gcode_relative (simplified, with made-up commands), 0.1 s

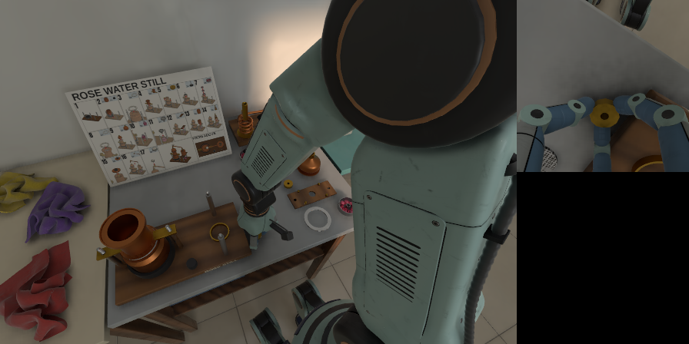R 274 34 18, 1 0 -100, 18 98 0, 22, tips 0 -18 146, 17 10 146, -17 8 146. Base. Camera 43 170 627, 53 -33 -78, -52 -85 0

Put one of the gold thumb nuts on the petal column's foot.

G91 G1 X-0.4 Y0.2 Z11.1 A0.0 B0.0 C-1.0 S7.1
